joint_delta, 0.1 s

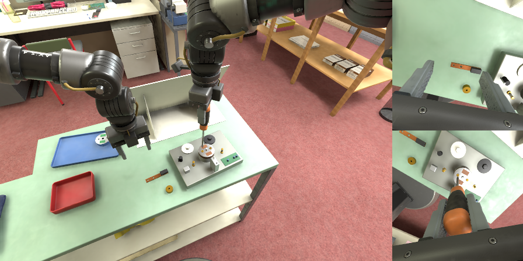R joints 120 -4 -120 87 -59 32 -70, 529 -6 256, 0 0 -100, 95 -31 0, 29. L joints 102 29 -114 112 -69 3 20, 483 212 132, 0 0 -100, 49 -87 0, 72. Torso joints 717. Base. Camera 128 3 650, 65 2 -76, 3 -100 0

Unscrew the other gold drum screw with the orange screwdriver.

R478513547487438481745471 B500500500
